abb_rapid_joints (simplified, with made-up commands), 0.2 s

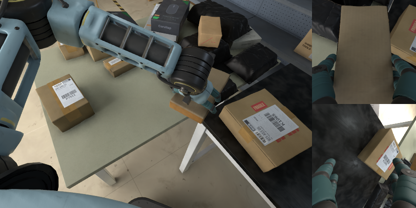R joints 82 76 -82 68 119 -94 -98, 460 -458 191, 0 51 -86, 0 86 51, 112, tips 18 -66 131, 19 66 131, -19 66 131, -19 -66 131. L joints 104 25 -108 115 -114 68 -8, 473 8 178, 47 -12 -87, -27 -96 -1, 108, tips 18 61 131, 19 -63 132, -19 -69 128, -19 67 129. Torso joints 648. Camera 122 21 599, 54 19 -82, 32 -95 0
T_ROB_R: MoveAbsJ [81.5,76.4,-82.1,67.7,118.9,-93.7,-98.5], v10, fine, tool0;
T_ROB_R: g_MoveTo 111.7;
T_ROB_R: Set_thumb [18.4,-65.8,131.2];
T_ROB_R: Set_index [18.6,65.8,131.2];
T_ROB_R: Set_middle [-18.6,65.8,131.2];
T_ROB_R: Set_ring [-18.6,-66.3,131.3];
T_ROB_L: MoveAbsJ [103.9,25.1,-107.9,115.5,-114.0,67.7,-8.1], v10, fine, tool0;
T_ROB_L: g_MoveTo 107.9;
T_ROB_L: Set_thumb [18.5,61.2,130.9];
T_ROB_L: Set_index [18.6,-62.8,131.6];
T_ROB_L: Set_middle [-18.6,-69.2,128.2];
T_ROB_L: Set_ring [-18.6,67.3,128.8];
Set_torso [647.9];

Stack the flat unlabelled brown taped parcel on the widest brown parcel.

T_ROB_R: MoveAbsJ [81.4,76.4,-82.1,67.7,118.9,-93.6,-98.5], v10, fine, tool0;
T_ROB_R: Set_thumb [18.5,-66.0,131.2];
T_ROB_R: Set_index [18.6,65.7,131.2];
T_ROB_R: Set_middle [-18.6,65.7,131.2];
T_ROB_R: Set_ring [-18.6,-66.0,131.7];
T_ROB_L: MoveAbsJ [101.7,14.3,-106.1,106.0,-113.0,63.9,-14.5], v300, fine, tool0;
T_ROB_L: g_MoveTo 93.1;
T_ROB_L: Set_thumb [18.6,47.2,133.9];
T_ROB_L: Set_index [18.6,-42.1,135.6];
T_ROB_L: Set_middle [-18.6,-56.5,132.7];
T_ROB_L: Set_ring [-18.6,58.0,132.0];
